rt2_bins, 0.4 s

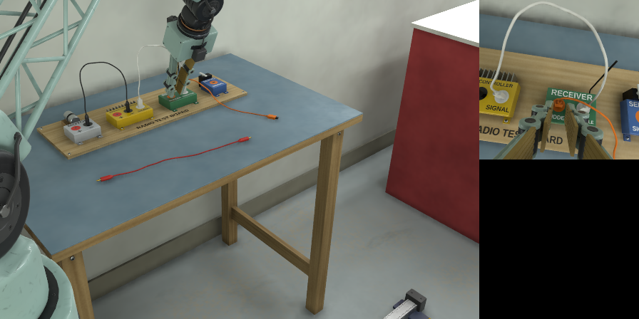R 790 665 77, 1 45 -89, 100 1 1, 22. Camera -51 -632 783, 55 65 -53, 77 -64 0

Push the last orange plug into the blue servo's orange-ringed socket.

0 149 95 162 83 121 144 223
